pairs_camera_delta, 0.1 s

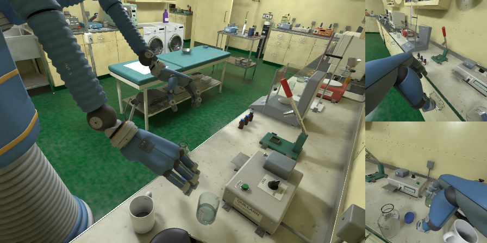R -17 177 692, 32 65 69, 81 20 -55, 104, tips 27 10 198, 37 140 200, 7 139 200, -22 140 194. L 18 -86 1019, 23 97 -4, -90 20 -40, 104, tips 26 -9 198, 37 -139 200, 7 -140 200, -22 -141 194. Camera 1541, 6 -83 -56

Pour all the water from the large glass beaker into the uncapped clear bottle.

R: position x=+3 y=+6 z=-17 rotation rx=+3.8 ry=+10.5 rz=+4.5 grip=-1 thumb thumb_x=+0 thumb_y=+0 thumb_z=+0 index index_x=+0 index_y=+0 index_z=+0 middle middle_x=+0 middle_y=+0 middle_z=+0 ring ring_x=+0 ring_y=+0 ring_z=+0 | L: position x=+0 y=+0 z=+0 thumb thumb_x=+1 thumb_y=+0 thumb_z=+0 index index_x=+0 index_y=+0 index_z=+0 middle middle_x=+0 middle_y=+0 middle_z=+0
